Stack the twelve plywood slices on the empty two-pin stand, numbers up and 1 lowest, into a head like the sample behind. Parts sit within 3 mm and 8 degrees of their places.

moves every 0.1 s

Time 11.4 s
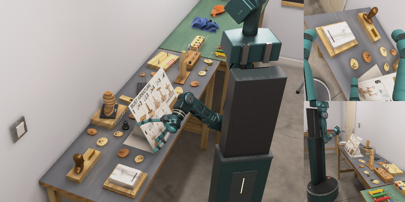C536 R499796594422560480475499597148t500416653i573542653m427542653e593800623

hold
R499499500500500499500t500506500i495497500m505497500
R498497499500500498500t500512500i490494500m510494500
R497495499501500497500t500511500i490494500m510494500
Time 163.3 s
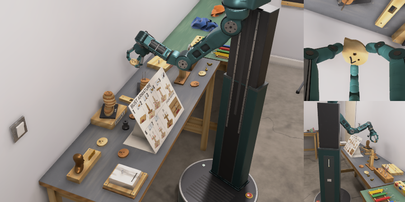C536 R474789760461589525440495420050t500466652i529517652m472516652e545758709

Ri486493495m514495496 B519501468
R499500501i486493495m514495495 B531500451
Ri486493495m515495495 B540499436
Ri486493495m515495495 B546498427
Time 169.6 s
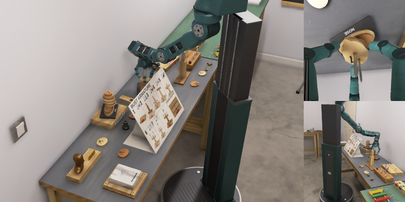C536 R488825772499600500414499449064t500459653i535520652m465520652e520754717

R500465500
R502456500501499500500t500499500m499501500
R512455504505497502500
R526463507508495504500
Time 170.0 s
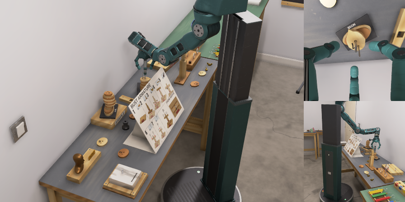C536 R490809773497600503415499448065t500459653i535520652m465520652e523758715

R543478507512493505500
R554493506514493505500
R559505503513493503500
R558512503511494501500
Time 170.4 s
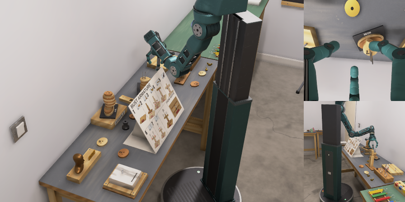C536 R509804776490598520420503440066t500459653i535520652m464521652e539770705

R556517503508494498500
R554520504506494497500
R553522505502495496500
R553524505499495496500
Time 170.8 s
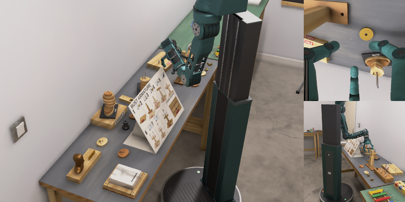C536 R532812778490596526426511434066t500459653i535520652m464521652e553777694

R553524507496495495500
R552525508493495495500
R550526510490496495500
R548527512489496495500
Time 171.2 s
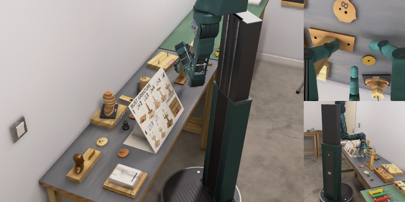C536 R554822781495599516431508428066t500459653i535520652m464521652e558777695

R542527515489496495500
R536525515490497496500
R525519513493499498500
R515513509496500499500
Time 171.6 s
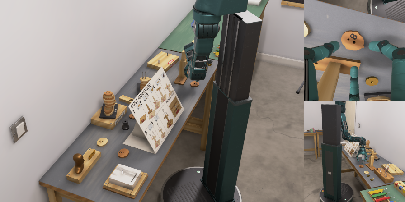C536 R569833786499600502435501424066t500458653i535520652m464521652e561774706

R506506505
hold
hold
hold
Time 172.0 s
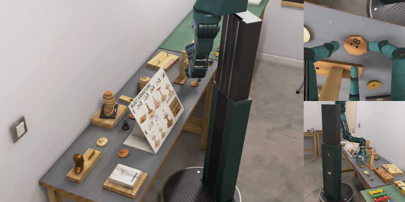C536 R570834787500600501435500424066t500458653i535520652m464521652e562773708

R500508500499500500500
R500517499
R500522499
R499522499t500503500i498499500m502499500
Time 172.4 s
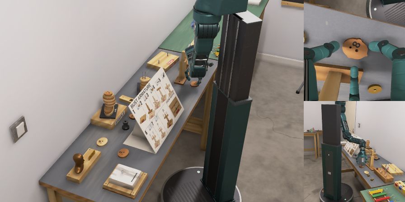C536 R570840787500600500435499424066t500458653i535520652m464521652e562772709

R500518500m503498500
R500512500t500506499i493496499m508496499
R500506500t500501500i499500500m501500500
hold
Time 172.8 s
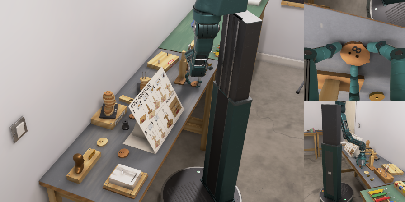C536 R570845787500600500435500424056t500463652i531518652m469518652e561772710

Ri502501501
Rt500502501i499499501m501499501
Rt500504501i497498501m503498501
Rt500505500i496498500
Rt500506500i495497500m504497500
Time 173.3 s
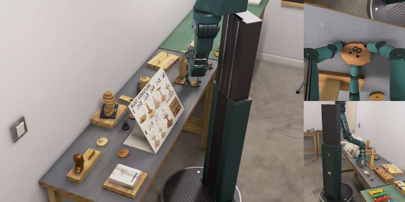C536 R570845787500600500435500424055t500465653i532518653m469518653e561772710

Rt500503499i497498499m503498499
Rt500507497i492495497m509495497
Rt500511496i486492495m514492495
Rt500512496i485492495m515491495
R501500499
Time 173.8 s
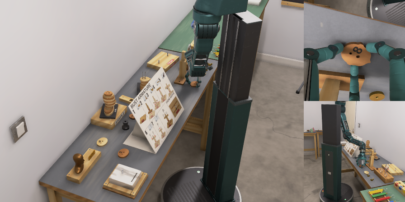C536 R570845787500600500435500424051t500467652i530517652m470517652e561772710

R501496499
R500490499
R500484500
R500482500
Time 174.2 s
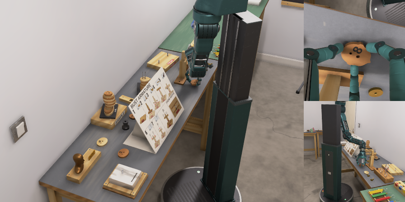C536 R570841787500600500435500424051t500467652i530517652m470517652e561772709

R500484500
R500489500
R500494500
R500498500
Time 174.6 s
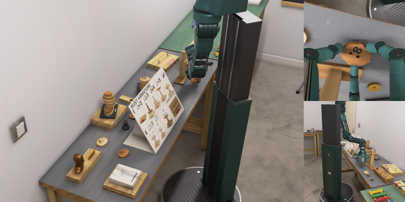C536 R570837787500600500435500424051t500467652i530517652m470517652e562773708

hold
hold
R498491498501501500500
R495481495503504500500
R488472490506511501500
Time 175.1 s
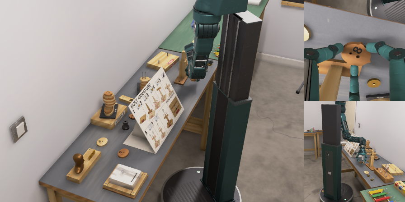C536 R569832786500600503432502427051t500467652i530517652m470517652e561773706

R480469485510519503500
R473474486512525505500
R469484489512529507500
R468493495510531509500
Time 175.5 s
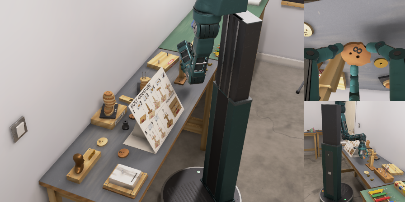C536 R558822781496598520410505457051t500467652i530517652m470517652e558776698

R468498499509532511500
R469501503508532512500
R470503505507532513500i485493495m515492495
R471504506506531514500i485493495m515492495
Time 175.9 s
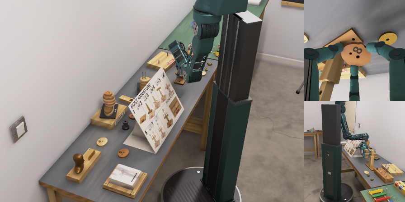C536 R545823783492594534400491501051t500467652i530517652m470517652e554775700

R471505507505531515500i485493495m515492495
R472504508503531516500i485493495m515492495
R473504509502530517500i485493495m515492495
R474504510501530518500t500511497i485493495m515492495
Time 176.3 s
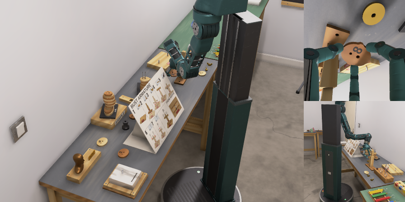C536 R533825786488590543415468541051t500467652i530517652m470517652e550772707

R474503509501530518500i485493495m515492495
R475501509499530518500i485493495m515492495
R476499507498529518500i485493495m515492495
R477497507497529519500i485493495m515493495
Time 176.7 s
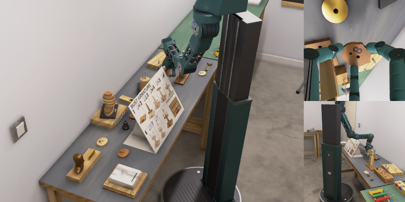C536 R523825789484587548450452571051t500467652i530517652m470517652e547769713

R478495506496529519500i485493495m515493495
R479492504494530518500i485493495m515493495
R479489502493530517500i485493495m515493495
R480486500492529516500i485494495m515493495
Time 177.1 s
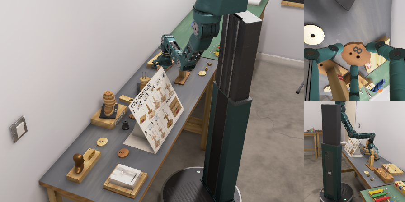C536 R514822791483587547497452587051t500467652i530517652m470517652e546766717

R481483498491529516500i485494495m515493495
R482481496489529515500i485494495m515493495
R482479494488530514500i485494495m515493495
R483478492487530512500i485494495m516493495
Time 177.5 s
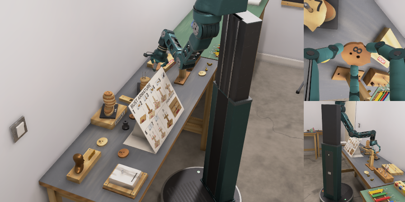C536 R506814789484590540542469585051t500467652i530517652m470517652e546765719

R483478490487530511500i485494495m516493495
R483478488486531509500i485494495m516493495
R483479486485531507500i485494495m516493495
R482482485485531505500i485494495m516493495
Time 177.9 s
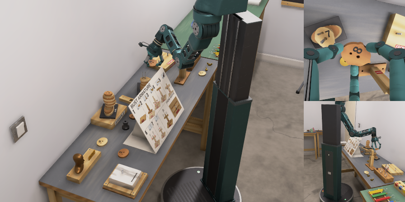C536 R499805783488595528578492563051t500467652i530517652m470517652e545764719

R482486483485531503500i485494495m516493495
R481491482485531501500i485494495m516493495
R481497481485531499500i485494495m516493495
R482506482486529498500i484494495m516493495
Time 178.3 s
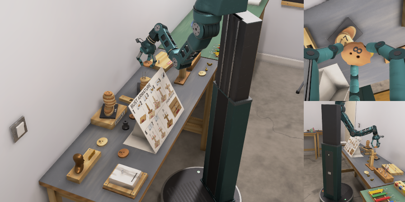C536 R491802775496599510597501524051t500467652i530517652m470517652e541764718

R485513484488525497500i484494495m516493495
R489515487492518497500i484494495m516493494
R493514492495512497500i484494495m516493494
R497509496i484494495m516493495
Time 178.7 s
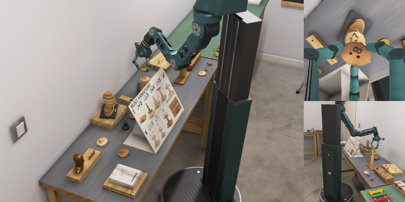C536 R487808771502600499600498500051t500467652i530517652m471517652e538764716

Ri484494495m515493495
Ri484494495m515493495
Ri484494495m516493495
R500500500i484495495m516493495
R500503501500501501500i484495495m516493495
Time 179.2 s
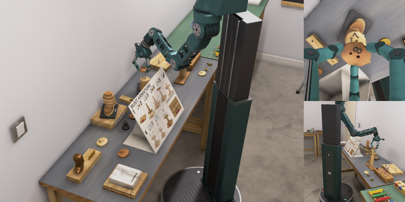C536 R487808771501600500600499500051t500467652i530517652m471517652e538764716

R499507502i484495495m516493495
R500509502i484495495m516493495
R500508501i484495495m516493495
R500508500i484495495m516493495
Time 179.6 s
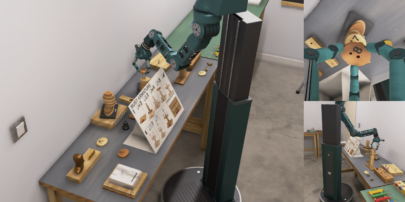C536 R487812771501600500600499499051t500467652i530517652m470517652e538765716

R500510499i484495495m516493495
R500516500i484495495m516493494
R500522500i484495495m516493494
R500523500i484495495m516493494
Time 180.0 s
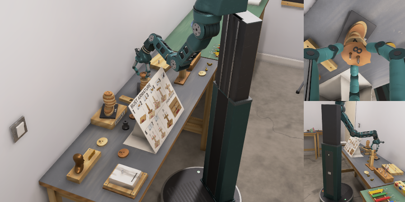C536 R487819771501600499600499499051t500467652i530517652m471517652e538765715

R500519500i484495495m516494495
R500513500i484495495m516494495
R500508499t500508498i488496497m512495497
Rt500503499i496499499m504498499
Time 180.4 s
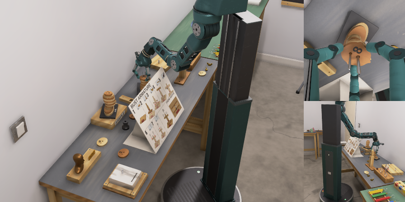C536 R487824771501600500600499499052t500467652i530517652m470517652e538765715

Rt500499500i501500500m499500500
R500500500t500499500
Rt500498500i501501500m499501500
Rt500498500i502501500m498501500
Rt500494500i505503500m495503500
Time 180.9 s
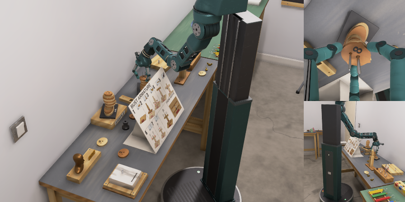C536 R487824771501600500600499499057t500464653i532519652m468518652e538765715

Rt500494500
Ri502501500
Ri501500500
hold
hold
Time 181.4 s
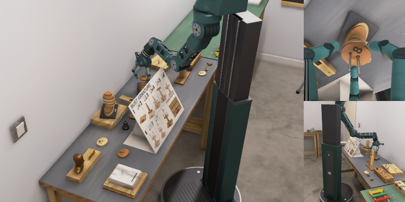C536 R487824771501600500600499499067t500458653i536521652m464521652e538765715

R500491500
R500481500
R500468500
R500459499500500501500t500499500
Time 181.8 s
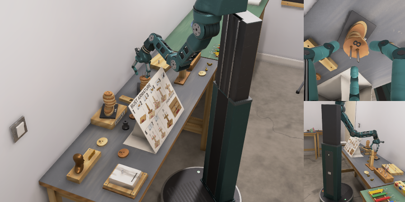C536 R487815771500600500600500499067t500458653i536521652m464521652e538765715

R499453493503498503500
R498453484506496506500
R496460473508493508500
R495467465510491510500
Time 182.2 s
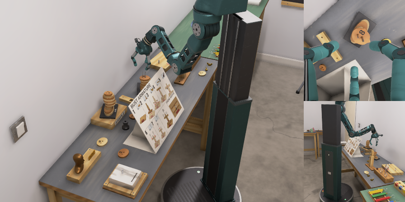C536 R486797764491599509599509507067t500457653i536521652m464521652e540768711

R493472460511489510500
R491474458510488510500
R490475456509487508500
R489476454507487507500
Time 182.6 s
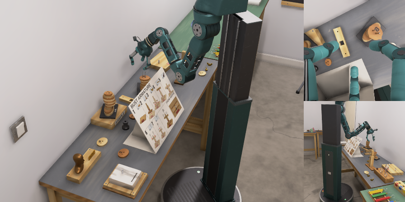C536 R482786747475595521595519526067t500457653i536521652m464521652e544774699

R488476453506486505500
R488477453504486504500
R487477453503486502500
R487477453501485501500
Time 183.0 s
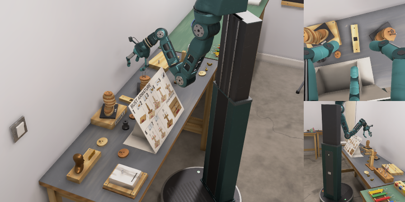C536 R476776727466592521587521545068t500457653i536521652m464521652e544775693

R486476453501485501500
R486477455500485500500
R487479459500487500500
R489482464499488500500
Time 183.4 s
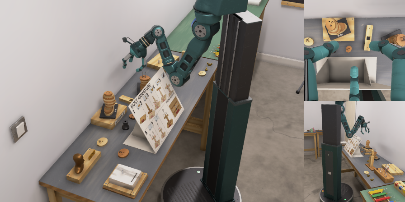C536 R471767709462592515576521562068t500457653i536521652m464521652e537774692

R492487473499491500500
R495492483499494500500
R498496492
hold
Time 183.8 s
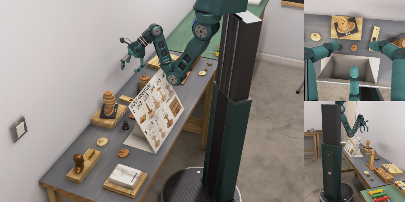C536 R469764702462592511571522567068t500457653i536521652m464521652e532772692

hold
hold
B497500498
B487500491
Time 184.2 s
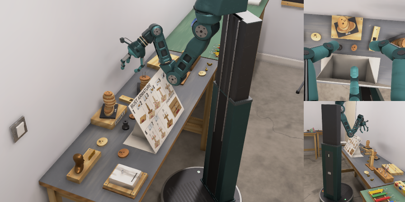C536 R470764702462592511571522567068t500457653i536521652m464521652e532772692

B472501479
B457502462
R507497504 B446503449
B440504446
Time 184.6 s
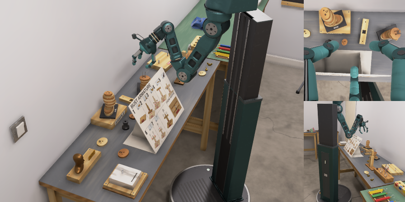C536 R488764717463592514576522561068t500457653i536521652m464521652e547772700

B437505444
B438505447
B444505454
B453504463
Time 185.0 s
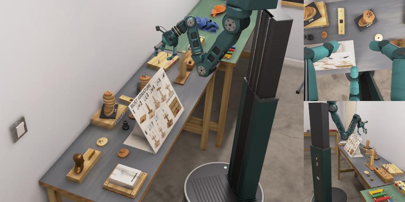C536 R518763738464592518583522551068t500457653i536521652m464521652e574772713

B466504474
B481503487
R495502499 B496503494
B510503491
